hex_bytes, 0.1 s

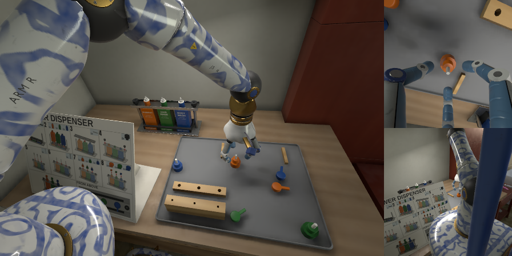R 106 471 373, 0 100 0, -92 0 38, 55, tips 0 -35 147, 31 18 147, -31 18 147. Base. Camera 538, -6 68 73, 100 9 0

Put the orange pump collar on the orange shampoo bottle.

7FC80086D800800800A2E80081D80D80080080D7FE7FE80D800800800
